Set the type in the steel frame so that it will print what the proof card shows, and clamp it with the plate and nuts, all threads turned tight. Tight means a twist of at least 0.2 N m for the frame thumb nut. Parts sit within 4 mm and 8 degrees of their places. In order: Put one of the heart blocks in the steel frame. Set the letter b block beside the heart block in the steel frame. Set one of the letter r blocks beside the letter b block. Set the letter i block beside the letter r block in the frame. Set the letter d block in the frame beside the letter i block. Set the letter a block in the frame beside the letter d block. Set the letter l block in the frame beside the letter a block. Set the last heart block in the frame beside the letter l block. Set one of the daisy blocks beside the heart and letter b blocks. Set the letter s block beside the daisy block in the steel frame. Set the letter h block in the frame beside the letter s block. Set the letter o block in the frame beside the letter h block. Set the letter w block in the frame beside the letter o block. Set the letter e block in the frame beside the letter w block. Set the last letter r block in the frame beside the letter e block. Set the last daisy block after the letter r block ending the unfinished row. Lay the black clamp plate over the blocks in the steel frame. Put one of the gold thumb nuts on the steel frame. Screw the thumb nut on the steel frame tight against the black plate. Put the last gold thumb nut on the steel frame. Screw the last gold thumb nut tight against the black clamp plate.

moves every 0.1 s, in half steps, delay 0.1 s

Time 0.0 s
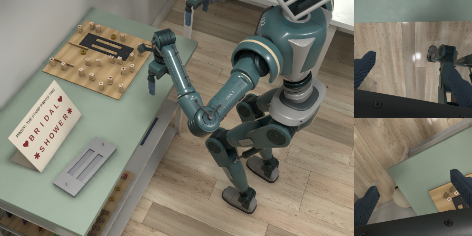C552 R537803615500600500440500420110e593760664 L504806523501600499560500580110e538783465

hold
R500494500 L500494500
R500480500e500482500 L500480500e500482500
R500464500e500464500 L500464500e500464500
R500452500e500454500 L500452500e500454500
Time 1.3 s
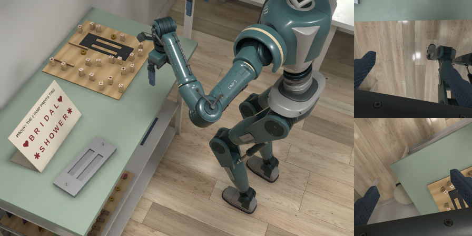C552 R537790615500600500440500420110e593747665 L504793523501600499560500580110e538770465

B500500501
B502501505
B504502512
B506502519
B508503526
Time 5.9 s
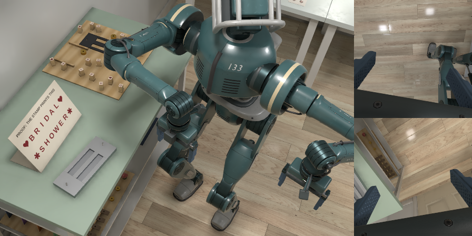C552 R517790442500600500579500438110e469747499 L608793407501600501421500562110e667770439

R448504568500510500460
R434506587500516500460
R425506599500524500460
R421508603503532499460
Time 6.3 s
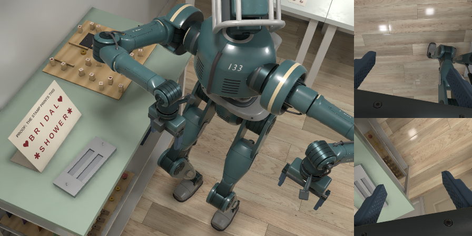C552 R507791454500600499575500434082e457748511 L608793407500600501421500562110e667770439

R421508603503536499460
R421508603503536499466e447512623
R421508603502536501500e459510630
R420508605502536501500e471518633
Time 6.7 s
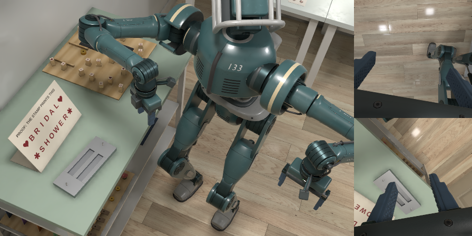C552 R490792476501600499556499417046e443751535 L608793407500600501421500562110e667770439

R421508603502536501500e483522635
R421506603503538499500e497522640
R422506602501538498500
R419508603500536500500
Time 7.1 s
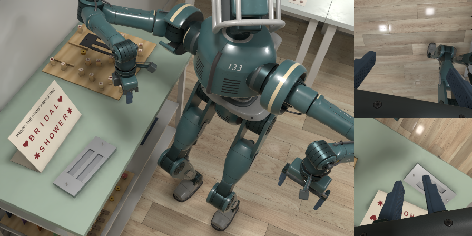C552 R473794498500600499532499405030e439755564 L608793407500600501421500562110e667770439

R420508601502536501500
R420506601502536501500
R419506603502536501500
R422508602502536501500
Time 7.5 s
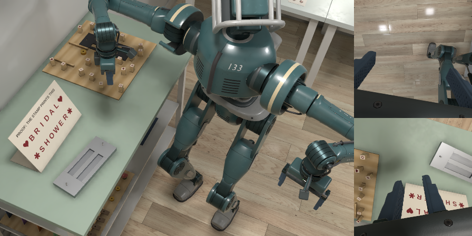C552 R455796520500600499506499400030e446762592 L608793407500600501421500562110e667770439

R420508601502538501500
R417508602502536501500
R419508603502536501500e553520554
R420508601500534500500e543520540
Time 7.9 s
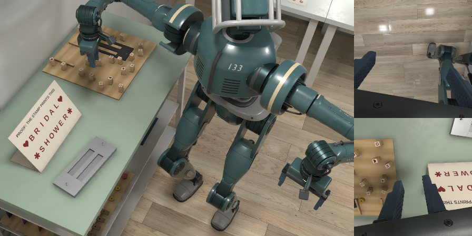C552 R438797541500600500479500402030e459766611 L608793407500600501421500562110e667770439

R421506599500528500500e536514531
R423506595502520501500e531492527 Le501498498
R440506575502510501500e521480520
R458504553502504501500
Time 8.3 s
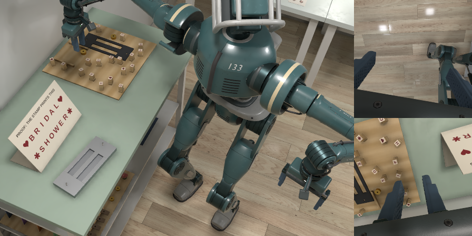C552 R422799563501600499459500409030e467768618 L608793407500600501421500562110e667770439

R478500527
R491500509
hold
hold
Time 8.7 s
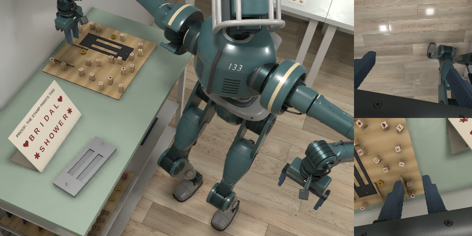C552 R416799570501600500457500410030e469767620 L608793407500600501421500562110e667770439

R512518499500512500500
R522536500500526500500
R530548502500552500500
R532550503500578500500
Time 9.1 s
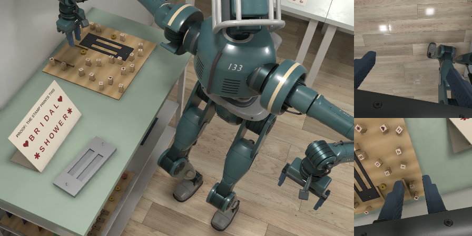C552 R418803570500600500450500414030e471767621 L608793407501600501421500562110e667770439

R532550503500590500500e528502521
R530548502500592500500e526506515 Le498502499
R529548501500592500500e527504514
R529546501500592500500e525500513
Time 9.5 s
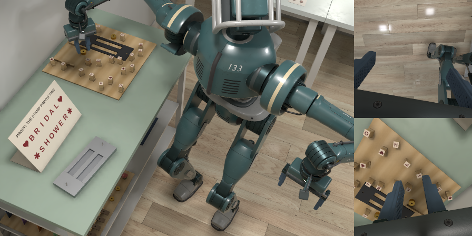C552 R425814571500600500409500459030e477767625 L608793407501600501421500562110e667770439

R530548502500592500500e525500513
R530548502500592500500e522498509
R530548502498592499500e520498510
R530546502498594499500e516500508
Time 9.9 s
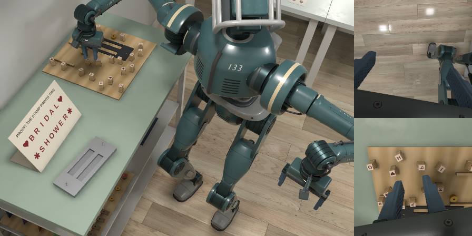C552 R431824571500600500403500525030e482767628 L608793407501600501421500562110e667770439

R530546502501594498500e516504508 Le500500500
R529546501500592500500e513502509
R529548501500592500500e515504505
R530548502501592498500e512506504 Le499502502
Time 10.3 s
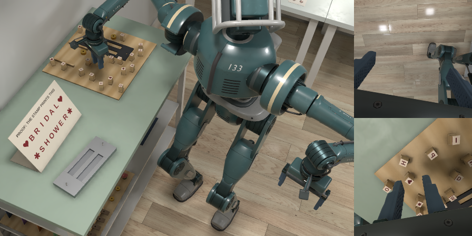C552 R438834571500600500441500581030e485767629 L608793407500600501421500562110e667770439

R529550501500592500500e508506502
R529552501500586500500e509502505
R528550503498564499500e506504501
R524542501498540499500e505502503
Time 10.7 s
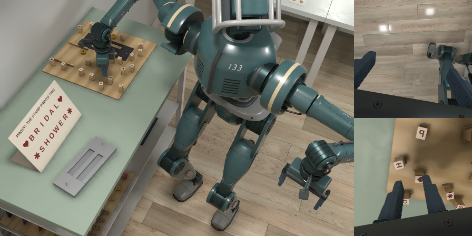C552 R444845572500600500503500600030e487768630 L608793407501600501421500562110e667771439

R515524501500518500500e504502502
R506508501
hold
hold
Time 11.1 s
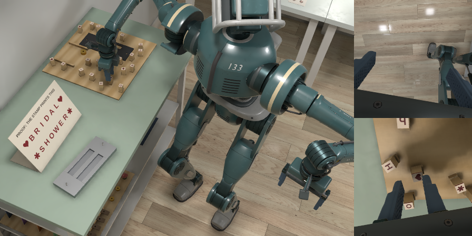C552 R447851572500600500521500598030e488769630 L608793407501600501421500562110e667770439

R496508507
R493516514500498500500
R494524512
R497526505
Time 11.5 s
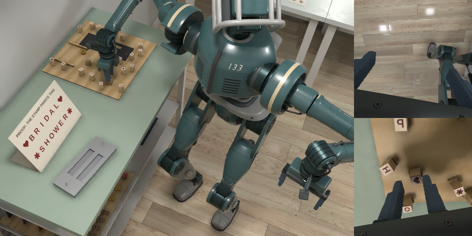C552 R447853574500600500520500598030e488769630 L608793407501600501421500562110e667770439

R500526500
R500522500500500500470
R500514500
hold
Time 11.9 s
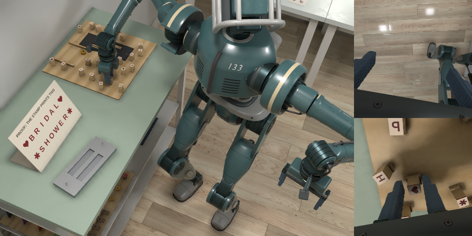C552 R446858574500600500520500598025e485769629 L608793407500600501421500562110e667770439

hold
R500496500
R500480500e516504508
R501458498
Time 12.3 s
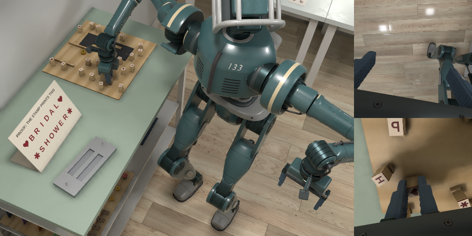C552 R446858574500600500520500598017e485769629 L608793407501600501421500562110e667770439

R498440486500496500500
R497434465502492501500
R492452431502480501500
R490474401504466502500e409508454
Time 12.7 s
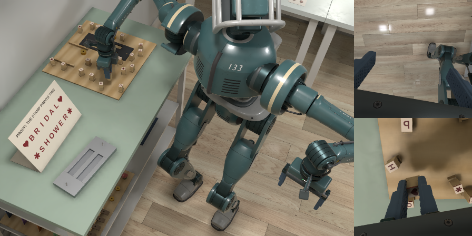C552 R446847571499600500517500598017e487768630 L608793407500600501421500562110e667771439

R487490384503456504500e388508433
R486498381503450504500e387500418
R488500382503448504500
R487500379504448504500
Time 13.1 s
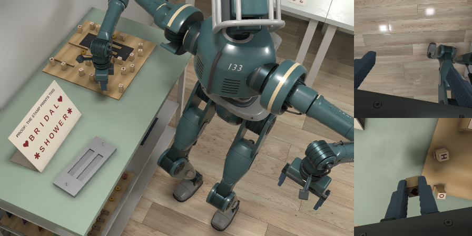C552 R444844548497600502487497599017e465769617 L608793407501600501421500562110e667771439

R486500377504448504500
R485500378505448503500
R487498379505448503500e440492375
R487498379505450503500e454490374
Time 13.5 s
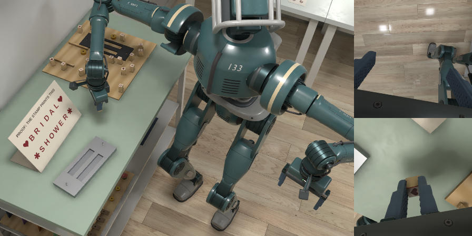C552 R441844521494600505451493587017e446768592 L608793407501600501421500562110e667771439

R485498378505450503500e468490372
R486502381505450503500e481494374
R486504385505460503500
R491510399504474502500
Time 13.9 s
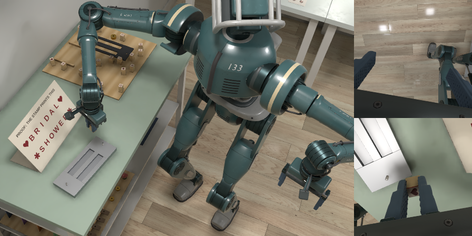C552 R438844495490599506422488562017e438766564 L608793407501600501421500562110e667771439

R497524431502486501500
R500538469
R501538494497500501500
R501532503
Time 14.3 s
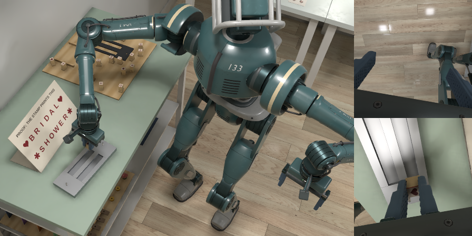C552 R438849480489599508415487551017e439768547 L608793407501600501421500562110e667771439

R501518503
hold
hold
hold
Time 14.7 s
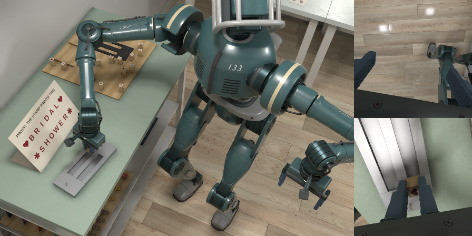C552 R438853480489599507415487552017e439771547 L608793407500600501421500562110e667771439

R501502503
R500506504
R499510506
R499510506
R499510506
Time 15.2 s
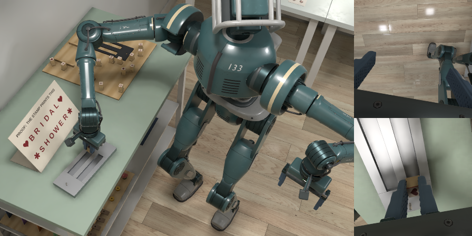C552 R438854481489599507415487552017e439771547 L608793407500600501421500562110e667771439

R499510506
R500510504
R501508503
R501506498
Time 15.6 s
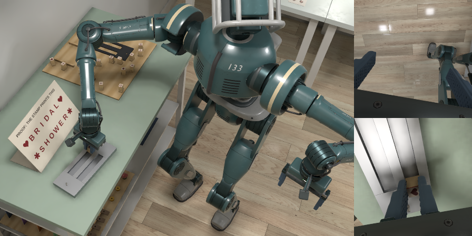C552 R438856482489599507415487552017e439772548 L608793407500600501421500562110e667771439

hold
R501502498495500493500
R500504500490500484500
R501506503490500484500
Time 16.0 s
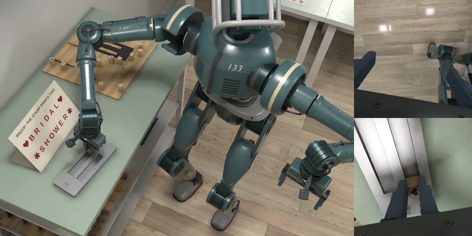C552 R438857482491599505415489552017e439772548 L608793407500600501421500562110e667771439

R502508505492500489500
R503508504496500494500
R501508503
R502508501
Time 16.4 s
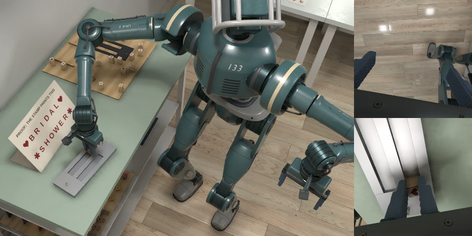C552 R438858482499600499415500552017e439774553 L608793407500600501421500562110e667771439

hold
hold
R500500500500500500500
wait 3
R500500500500500500513
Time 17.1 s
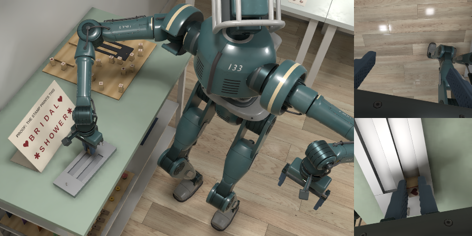C552 R438859482500600500415500552017e439774552 L608793407500600501421500562110e667771439

hold
hold
hold
R500494500
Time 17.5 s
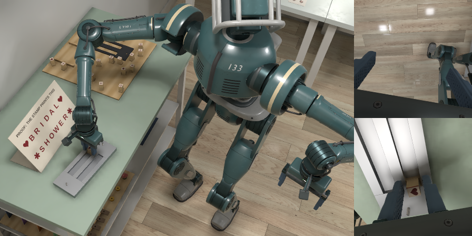C552 R438859482500600500415500552030e439774552 L608793407500600501421500562110e667771439

R501476503
R505458512
R512450535500498500500
R518454563501496498500
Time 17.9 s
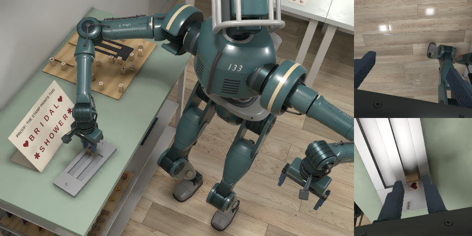C552 R438854483500600500415500552030e438772554 L608793407501600501421500562110e667771439

R525472593501492498500
R533490613500488500500
R537500622500486500500
R537500622501484498500
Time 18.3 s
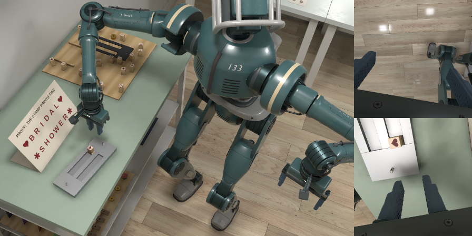C552 R443848501499600500412500547030e440769574 L608793407500600501421500562110e667771439

R535502621501484498500
R536502624501484498500
R536502624501484498500
R535500621500484500500e595492613
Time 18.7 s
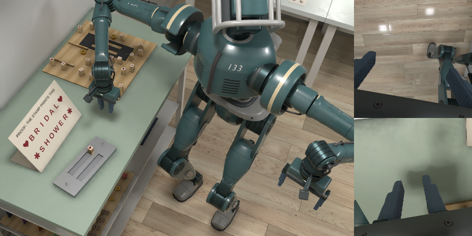C552 R450848528500600499407500537030e451769600 L608793407500600501421500562110e667771439

R534500620500484500500e609492609
R534500618500484500500e624488596
R534500618501484498500e635478584
R535500621500484500500e644464566
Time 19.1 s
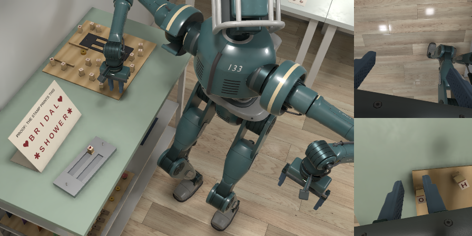C552 R458848554500600499403500525030e474766623 L608793407500600501421500562110e667771439

R533502622502484501500e642456547
R534502620502484501500e628434526
R533504622500484500500e596400501
R533504622500484500500e552376477
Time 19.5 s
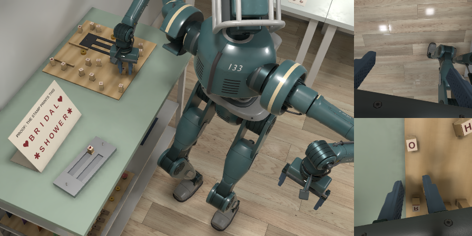C552 R465848580500600500401500513030e504757634 L608793407500600501421500562110e667771439

R531506621502484501500e513378462
R532510619502484501500e482396455
R530510618500488500500e464420455
R527510610500492500500e471454469
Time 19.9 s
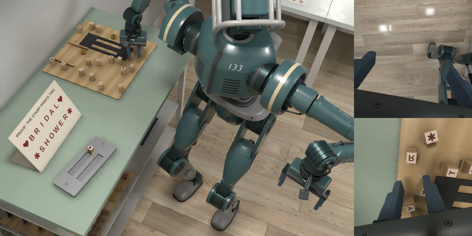C552 R472850606500600500400500501030e509732627 L608793407501600501421500562110e667771439

R520508584e492486489
R512504555502496501500e506500501
R507502526e505502503
hold
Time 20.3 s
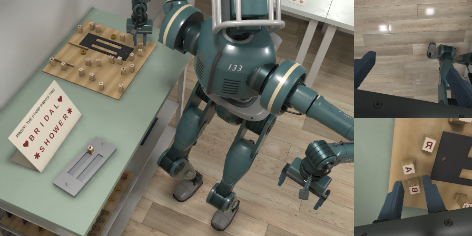C552 R477851624500600500400500497030e506726624 L608793407500600501421500562110e667771439

R500500500500500500500
hold
hold
R499508506e490504502
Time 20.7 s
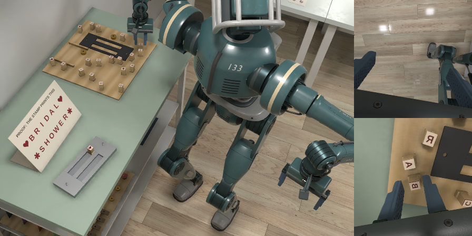C552 R477851625500600500400500497030e507727624 L608793407501600501421500562110e667771439

R499516515500502500500e483510503
R498524513e470512503
R500528504e458514499
R499526502e454512497
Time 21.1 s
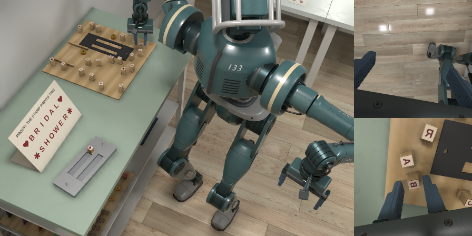C552 R477854627500600500400500498030e504728624 L608793407500600501421500562110e667771439

R500522500500500500470e463512497
R499512502
hold
R500500500
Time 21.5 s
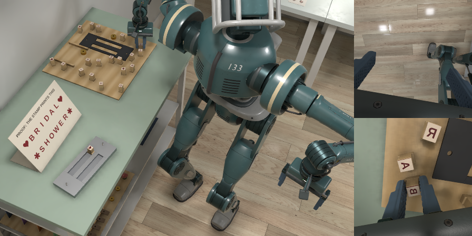C552 R477859628500600500400500498018e496731624 L608793407501600501421500562110e667771439

hold
Re512502504
R501500498e526510511
Re541512516
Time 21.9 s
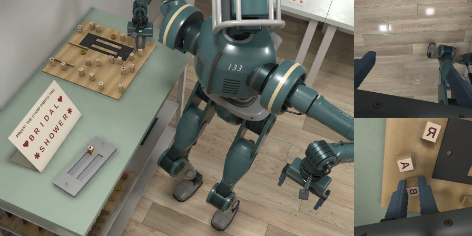C552 R477859628500600500400500498017e497731624 L608793407501600501421500562110e667771439

Re549516518
R500488500
R500464500
R496444489
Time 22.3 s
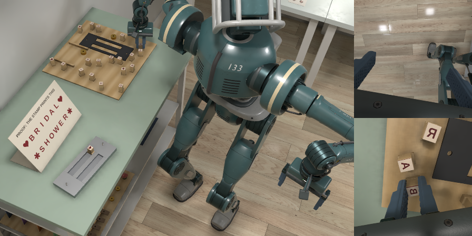C552 R477858627500600500400500498017e506733627 L608793407500600501421500562110e667771439

R490432470e508440466
R481442441502504501500e456430449
R470466409502506501500e407438435
R469486397501508503500e380456426
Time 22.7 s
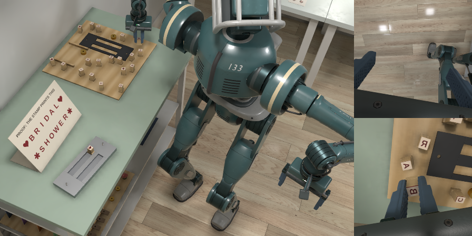C552 R475845621499600501400499499017e506721620 L608793407500600501421500562110e667771439

R476498410499510502500e398476435
R483502418497510501500e452500476
R481504414499510502500e494522517
R470502400501512503500e502540537
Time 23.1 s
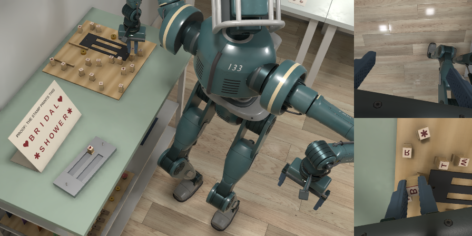C552 R470844601499600501400499505017e486715608 L608793407501600501421500562110e667771439

R466500386501516503500e480556535
R465500379503516504500
R465500379502516505500
R465500379500516504500
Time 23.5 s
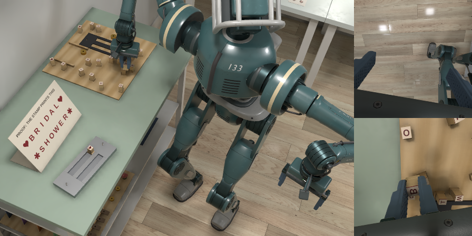C552 R463844577497600503401497515017e482726615 L608793407500600501421500562110e667771439

R463500378500516504500
R463500378501514503500
R465500379501514503500
R465502379502514505500
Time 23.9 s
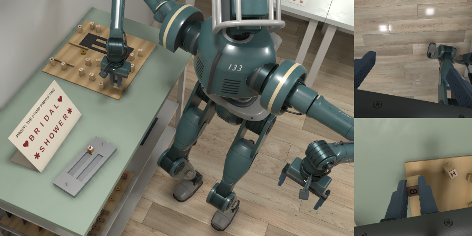C552 R455844551495600503404494526017e464747612 L608793407500600501421500562110e667771439

R463502378502516505500
R462500376500516504500
R465500375500514504500e456612393
R466502376499514506500e466588382
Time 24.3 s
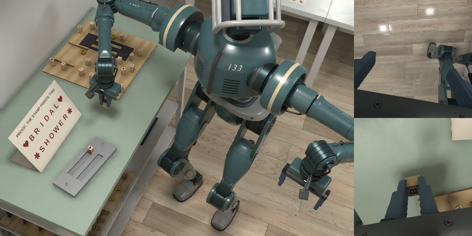C552 R448844525493600505408491538017e449776597 L608793407501600501421500562110e667771439

R464500376499514506500
R464500376500514504500
R465502379500512504500
R467508383500508504500
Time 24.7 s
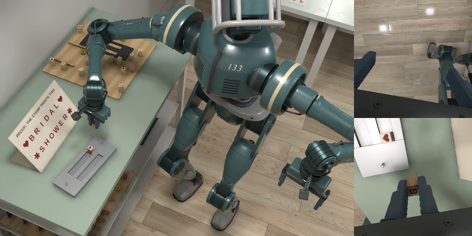C552 R440844498490599506413489548017e444792570 L608793407501600501421500562110e667771439

R472520401498504504500
R484540438
R493550474
R499546497
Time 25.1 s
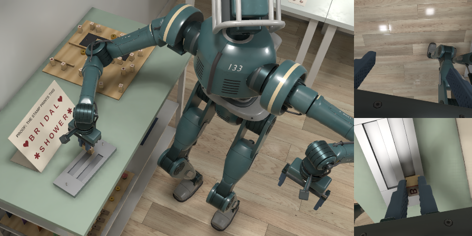C552 R435848478489599507415487552017e445797550 L608793407501600501421500562110e667771439

R501532503
R501516503
hold
hold
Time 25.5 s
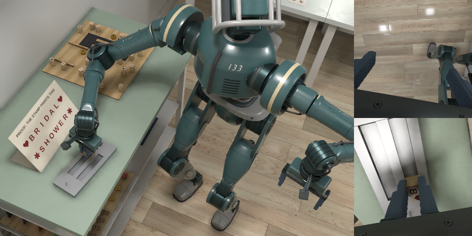C552 R435855477489599506415487551017e446800549 L608793407501600501421500562110e667771439

hold
R502502501
R503504504
R504506506500502500500
R505508507
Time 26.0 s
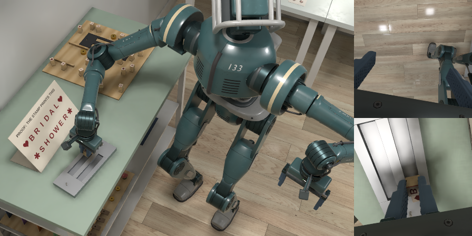C552 R435855478489599506415487551017e446800550 L608793407500600501421500562110e667771439

R504508504
R501508503
R500506500
R503504499
